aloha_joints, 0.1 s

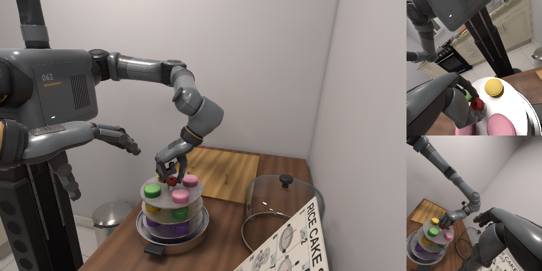R joints -8 46 35 130 109 -80 -34, 436 -290 332, 25 44 -86, 44 75 50, 96, tips 17 -13 122, 29 106 123, 6 107 125, -18 107 121. L joints 82 30 -76 83 122 -84 -92, 475 -49 175, 3 0 -100, 92 39 3, 13, tips 16 -26 123, 25 -66 125, 6 -45 63, -14 -42 57. Torso joints 764. Base. Camera 705 -627 544, -22 91 -35, 97 24 1
[1.422, 0.517, -1.327, 1.449, 2.129, -1.474, -1.603, 0.13, 0.016, -0.026, 0.123, 0.025, -0.066, 0.125, 0.006, -0.045, 0.063, -0.014, -0.042, 0.057, -0.132, 0.798, 0.615, 2.273, 1.901, -1.397, -0.600, 1.00, 0.017, -0.013, 0.122, 0.029, 0.106, 0.123, 0.006, 0.107, 0.125, -0.018, 0.107, 0.121, 0.764, 0.000, 0.000, 0.000]

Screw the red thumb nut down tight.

[1.467, 0.385, -1.349, 1.321, 2.104, -1.697, -1.910, 0.00, 0.019, -0.040, 0.120, 0.024, -0.050, 0.120, 0.006, -0.045, 0.063, -0.013, -0.042, 0.057, -0.132, 0.798, 0.615, 2.276, 1.900, -1.395, -0.597, 1.00, 0.017, -0.013, 0.122, 0.029, 0.106, 0.124, 0.006, 0.107, 0.125, -0.018, 0.107, 0.121, 0.764, 0.000, 0.000, 0.000]
